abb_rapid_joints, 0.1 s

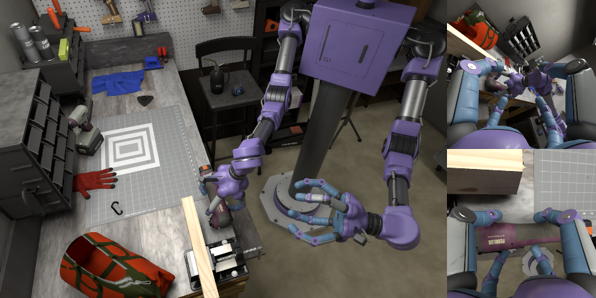R joints 51 -14 51 110 118 -38, 774 -183 43, 16 -33 -93, -99 -9 -14, 96, tips 0 -66 177, 53 -6 178, -5 50 177, -56 5 177. L joints 44 9 59 -115 95 -93, 786 96 258, 27 -96 0, 19 5 98, 105, tips 0 62 179, 63 0 179, 0 -62 179, -62 0 179. Camera 1254 137 948, -58 -35 -74, -53 85 1
T_ROB_R: MoveAbsJ [50.9,-14.5,51.2,110.5,117.9,-37.7], vmax, fine, tool0;
T_ROB_R: g_MoveTo 95.7;
T_ROB_R: Set_thumb [0.0,-65.8,177.3];
T_ROB_R: Set_index [52.6,-5.7,177.7];
T_ROB_R: Set_middle [-5.2,49.5,176.8];
T_ROB_R: Set_ring [-56.3,5.4,177.3];
T_ROB_L: MoveAbsJ [44.2,9.0,59.1,-114.6,94.8,-93.3], vmax, fine, tool0;
T_ROB_L: g_MoveTo 104.6;
T_ROB_L: Set_thumb [0.0,61.9,178.6];
T_ROB_L: Set_index [62.5,0.2,178.6];
T_ROB_L: Set_middle [0.3,-62.3,178.6];
T_ROB_L: Set_ring [-61.8,0.4,179.1];

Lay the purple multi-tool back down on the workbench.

T_ROB_R: MoveAbsJ [50.8,-14.5,51.5,110.3,118.2,-37.9], vmax, fine, tool0;
T_ROB_R: g_MoveTo 131.6;
T_ROB_R: Set_thumb [0.0,-77.0,178.4];
T_ROB_R: Set_index [70.7,-2.0,178.6];
T_ROB_R: Set_middle [-0.7,72.9,178.4];
T_ROB_R: Set_ring [-81.3,-1.2,177.3];
T_ROB_L: g_MoveTo 104.4;
T_ROB_L: Set_thumb [0.0,61.5,179.0];
T_ROB_L: Set_index [62.2,0.2,178.6];
T_ROB_L: Set_middle [0.2,-62.0,178.6];
T_ROB_L: Set_ring [-61.7,1.0,179.4];
